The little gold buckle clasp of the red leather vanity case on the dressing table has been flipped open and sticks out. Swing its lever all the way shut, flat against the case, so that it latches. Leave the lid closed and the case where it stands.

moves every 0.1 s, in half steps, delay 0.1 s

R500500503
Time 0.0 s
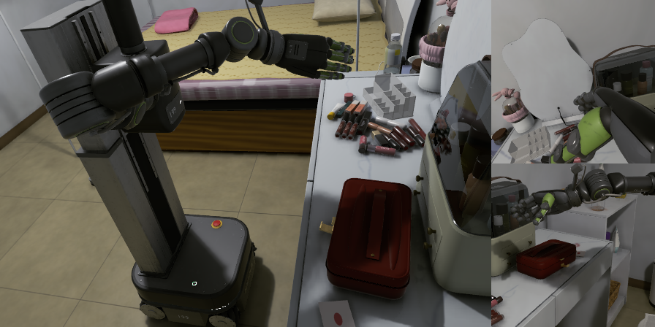C538 R532577435547553570584498445084t516498613i525600610m507602614r489602610l471598591e422561378

R496506491494502499500
R490518475486506495500
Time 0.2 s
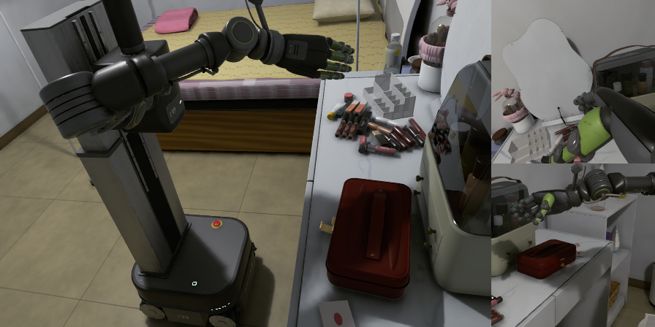C538 R532577435548554569583497445084t516498613i525600610m507602614r489602610l471598591e421561378

R484532457477510492500e478538479
R479542441470512490500e471556474
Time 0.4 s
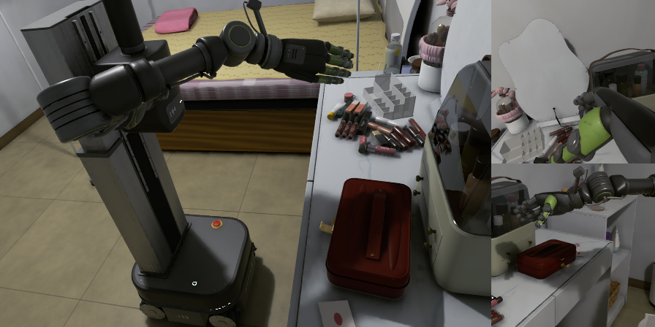C538 R531580430552558564581490443084t516498613i525600610m507602614r489602610l471598591e419564376

R478550432466514490500e464562474
R475552432466514490500
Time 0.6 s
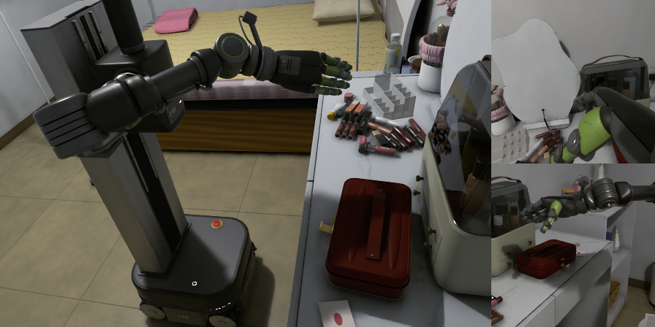C538 R529586423557562554578481440084t516498613i525600610m507602614r489602610l471598591e415571373

R476552433465516489500
R478550432465516489500
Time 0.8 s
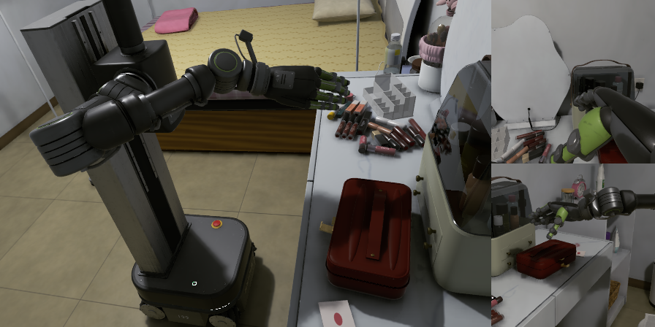C538 R526591415562566543574470439084t516498613i525600610m507602614r489602610l471598591e411578372

R478552432463516490500
R478552432464514491500
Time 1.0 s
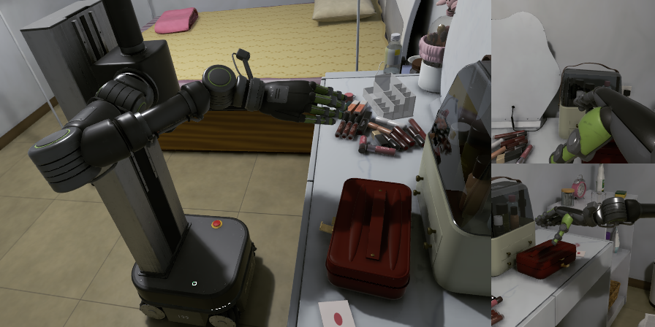C538 R524596408567568530569460440084t516498613i525600610m507602614r489602610l471598591e407585371

R478552432466514490500
R478552432465514489500
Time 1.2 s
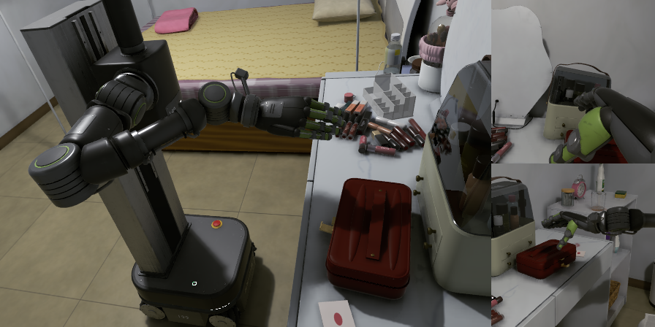C538 R522602400570569519564450442084t516498613i525600610m507602614r489602610l471598591e403594372

R476552433465516489500
R478552432465516489500
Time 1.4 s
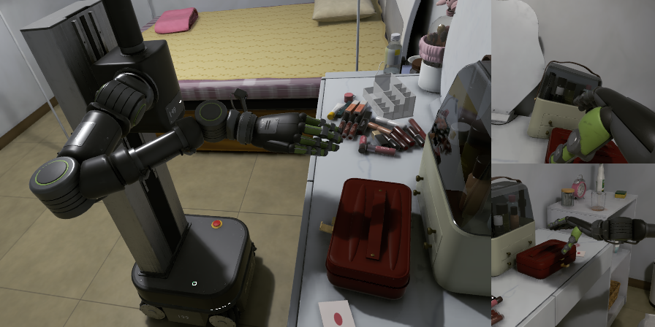C538 R519607393574567506559440446084t516498613i525600610m507602614r489602610l471598591e398601374

R478554432465516489500
R479554431465514489500
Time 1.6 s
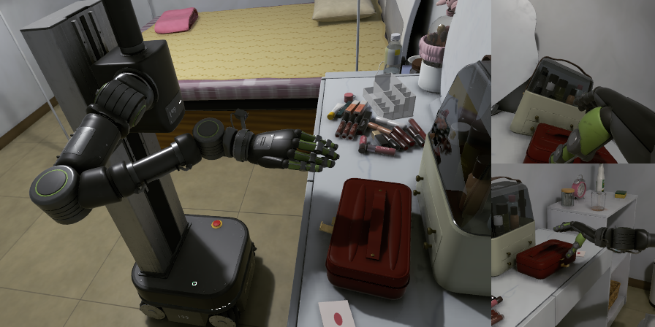C538 R517613385576564494554431451084t516498613i525600610m507602614r489602610l471598591e394607376

R480548435467514489500
R483542446471512491500
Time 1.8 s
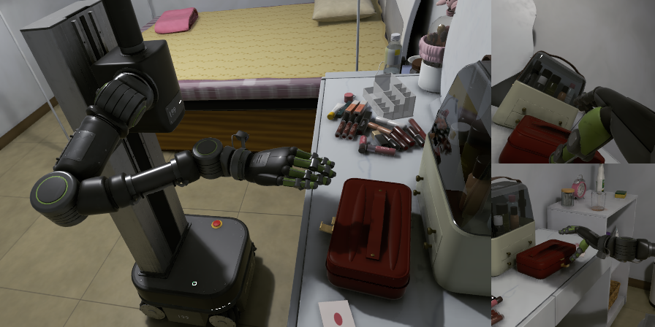C538 R515618378578560483549424457084t516498613i525600610m507602614r489602610l471598591e390612379

R487534458475510493500e483540527
R488528467482508496500e488536524
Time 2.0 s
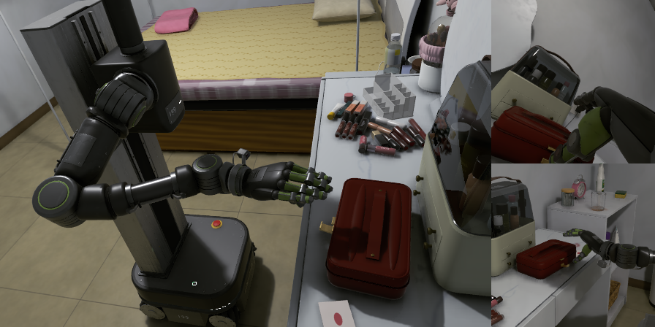C538 R513622373579556475545419462084t516498613i525600610m507602614r489602610l471598591e388616382

R494518478488506497500
hold
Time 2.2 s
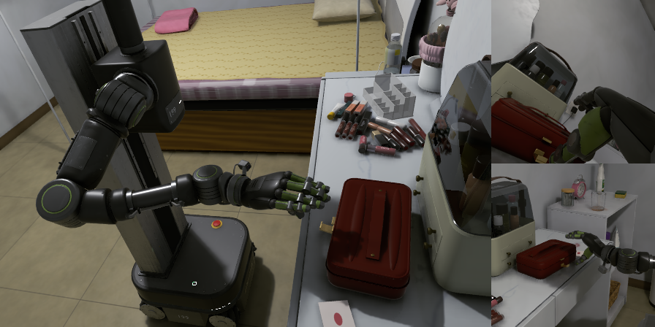C538 R512624370579554470543417465084t516498613i525600610m507602614r489602610l471598591e387619384

hold
hold
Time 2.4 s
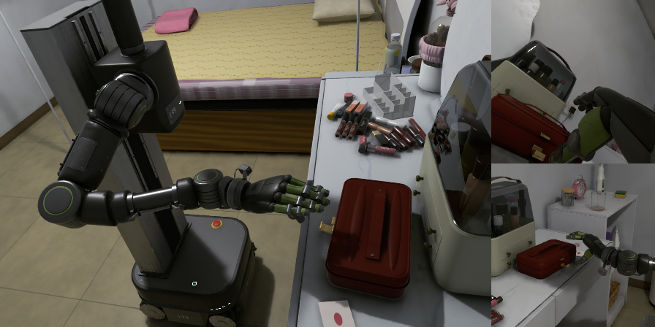C538 R513624369579553470543417465084t516498613i525600610m507602614r489602610l471598591e387619384

hold
hold
R500498503
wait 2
R504502502
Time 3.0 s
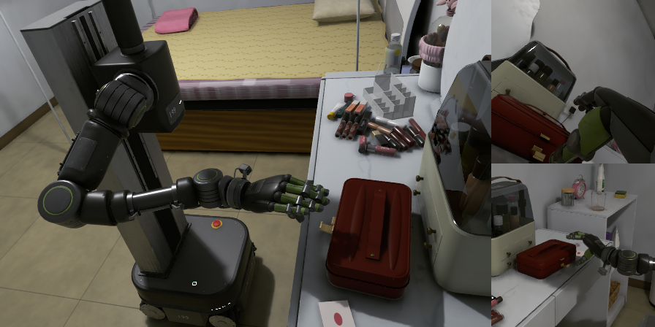C538 R512624370579553470543417465084t516498613i525600610m507602614r489602610l471598591e387619384

R516520501
R528540497
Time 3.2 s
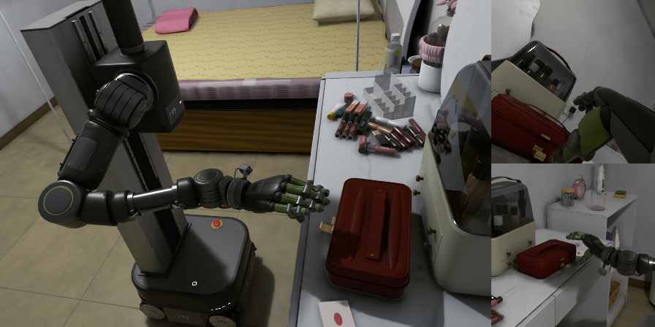C538 R514626370579553470543417465084t516498613i525600610m507602614r489602610l471598591e389619384

R532542496e531524502
R530530498
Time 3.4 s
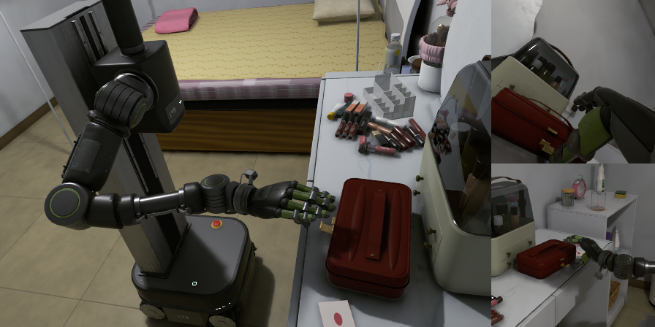C538 R517630369579553470543417465084t516498613i525600610m507602614r489602610l471598591e392622384

R530516498
R526504496
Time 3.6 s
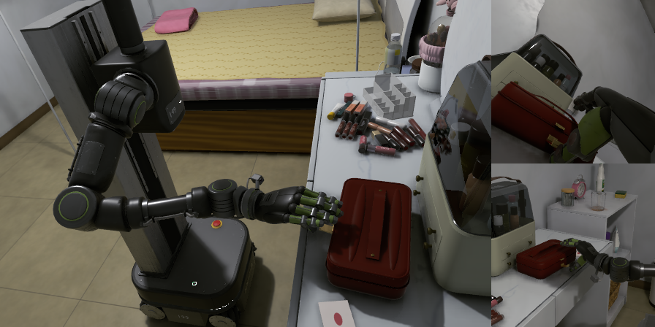C538 R520633369579553470543417465084t516498613i525600610m507602614r489602610l471598591e395623384

R519494496
R509486499
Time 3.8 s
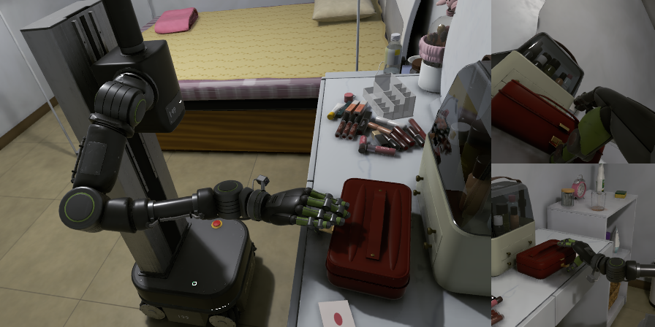C538 R522632368579553470543417465084t516498613i525600610m507602614r489602610l471598591e397623383

R503478500
R501474502
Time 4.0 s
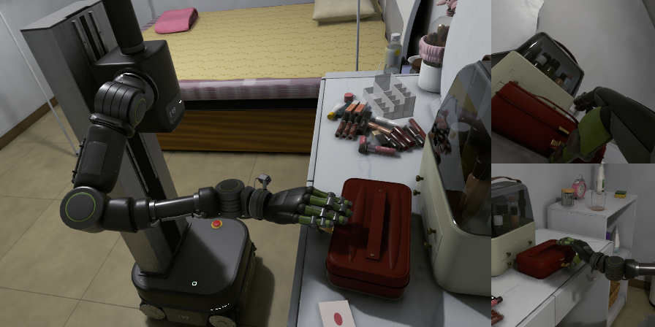C538 R523630368579553470543417465084t516497613i525600610m507602614r489602610l471598591e398622382

R503474500
R506472501
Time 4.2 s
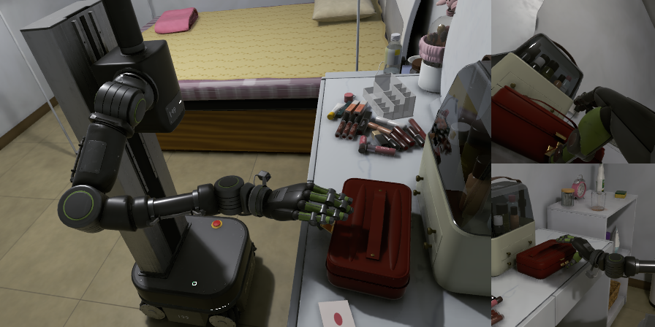C538 R523628368579553470543417465084t516497613i525600610m507602614r489602610l471598591e398620381

R509474499
R510480497
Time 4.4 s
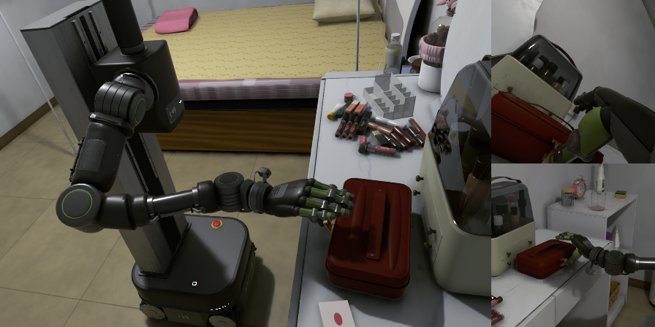C538 R524625368579553470543417465084t516497613i525600610m507602614r489602610l471598591e399619380

R512488496
R510490497
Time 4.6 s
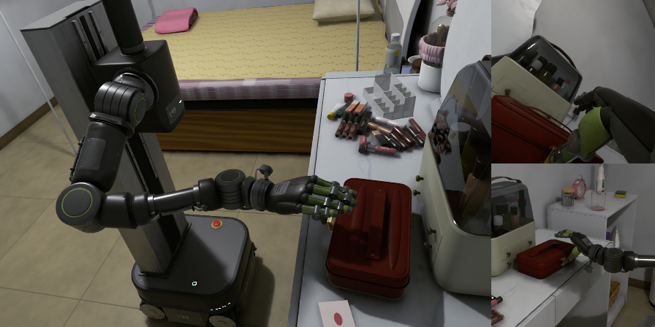C538 R525624367579553470543417465084t516497613i525600610m507602614r489602610l471598591e400618379

hold
hold
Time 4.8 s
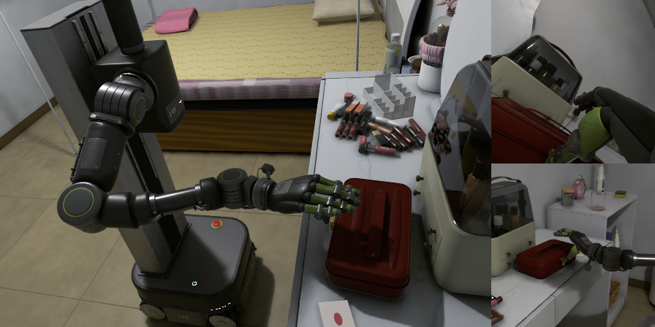C538 R525623367579553470543417465084t516496613i525600610m507602614r489602610l471598591e401618379

Rt501503501
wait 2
R484496509t501504501e484500505
R465492516e463494507
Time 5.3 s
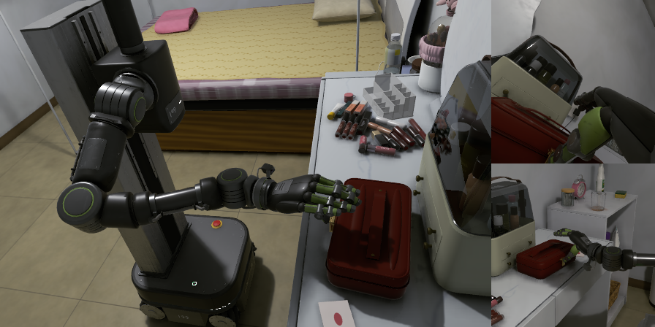C538 R525623367579553470543417465084t516497613i525600610m507602614r489602610l471598591e399618379

R446482522t500501500e447492512
R439470525e438496520
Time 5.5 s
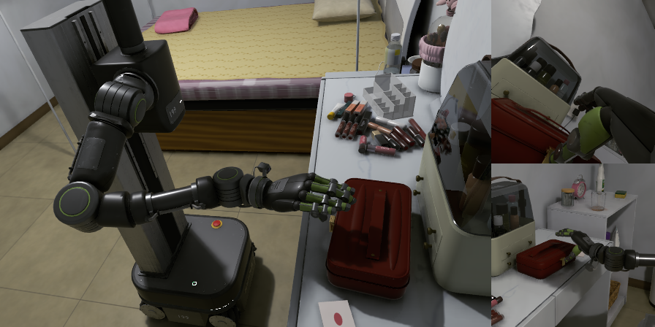C538 R521623368579553470543417465084t517499614i525600610m507602614r489602610l471598591e394617380

R439458525t499498499
R443452524
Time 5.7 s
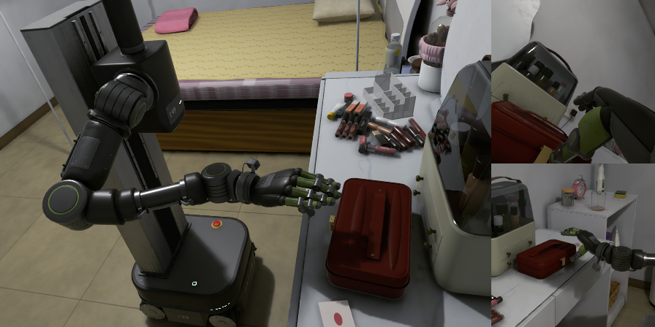C538 R514619371579553470543417465084t517499614i525600610m507602614r489602610l471598591e388616383

R457456519t500499500
R471466514
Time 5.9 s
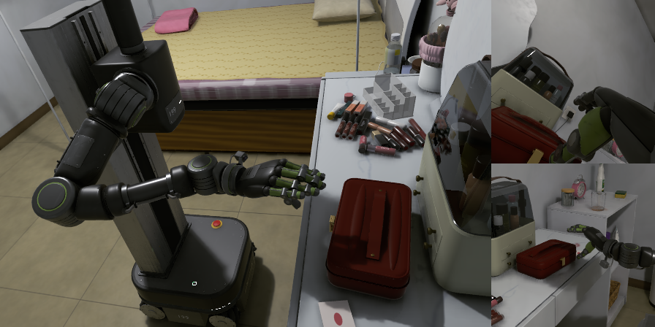C538 R509614373579553470543417465084t516498613i525600610m507602614r489602610l471598591e383615385

R486480508
R495492504
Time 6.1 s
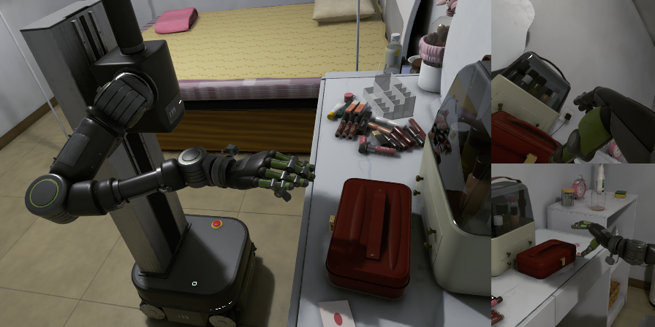C538 R506611374579553470543417465084t516498613i525600610m507602614r489602610l471598591e381615386

hold
hold
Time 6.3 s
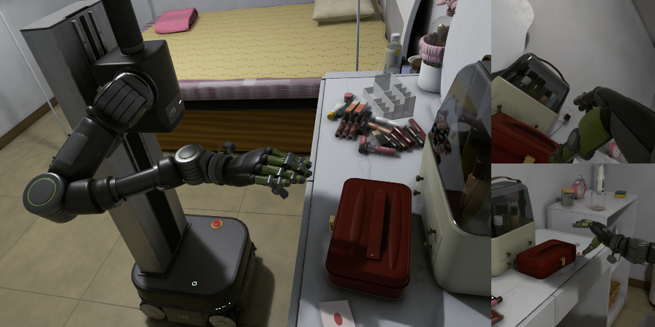C538 R506611374579553470543417465084t516498613i525600610m507602614r489602610l471598591e381615386

R501500502
hold
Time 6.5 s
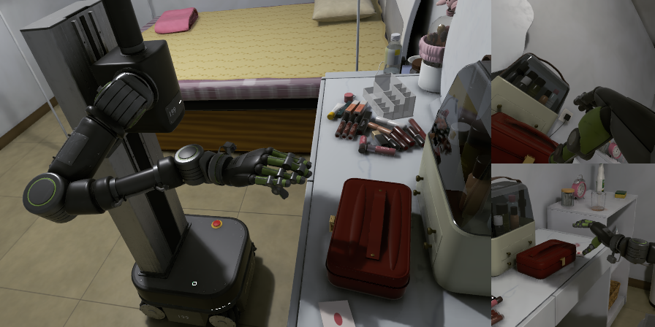C538 R506611374579553470543417465084t516498614i525600610m507602614r489602610l471598591e381615386

hold
hold
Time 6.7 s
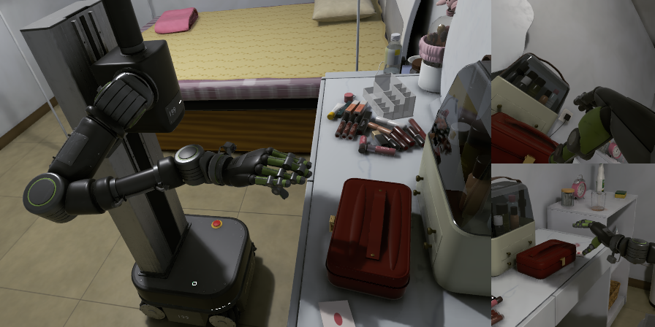C538 R506611374579553470543417465084t516498614i525600610m507602614r489602610l471598591e381615386

hold
hold
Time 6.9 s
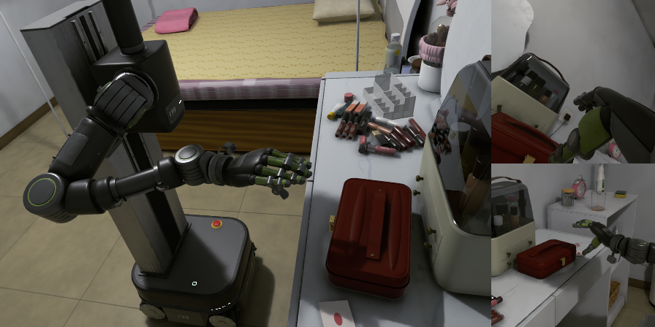C538 R506611374579553470543417465084t516498614i525600610m507602614r489602610l471598591e381615386

hold
hold
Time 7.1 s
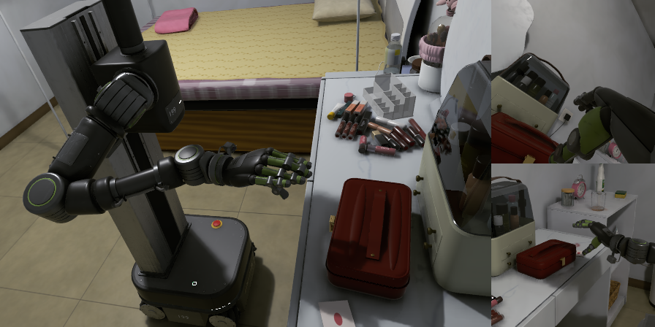C538 R506611374579553470543417465084t516498614i525600610m507602614r489602610l471598591e381615386

done
